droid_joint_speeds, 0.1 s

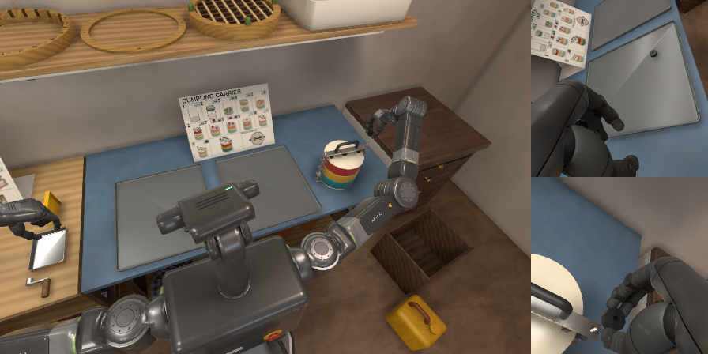R joints 97 77 -60 47 83 -81 -24, 439 -715 260, 0 1 -100, 99 -15 0, 19, tips 16 28 125, 24 62 126, 6 62 125, -10 43 56, -22 42 51. L joints 92 85 -62 89 123 -98 -56, 368 444 271, 0 0 -100, -34 94 0, 18, tips 15 -23 124, 15 -70 125, 6 -44 74, -10 -40 66, -22 -40 59. Torso joints 266. Base. Camera -168 30 985, 57 -26 -78, -36 -93 5

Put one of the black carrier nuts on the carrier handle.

[-0.04, -0.04, 0.03, -0.15, 0.08, 0.01, -0.24, 0.95, 0.000, 0.000, 0.000, 0.000, 0.000, 0.000, 0.000, 0.000, 0.000, 0.000, 0.000, 0.000, 0.000, 0.000, 0.000, 0.00, 0.00, 0.00, 0.00, 0.00, 0.00, -0.01, 0.81, 0.000, 0.000, 0.000, 0.000, 0.000, 0.000, 0.000, 0.000, 0.000, 0.000, 0.000, 0.000, 0.000, 0.000, 0.000, 0.001, 0.000, 0.000, 0.00]
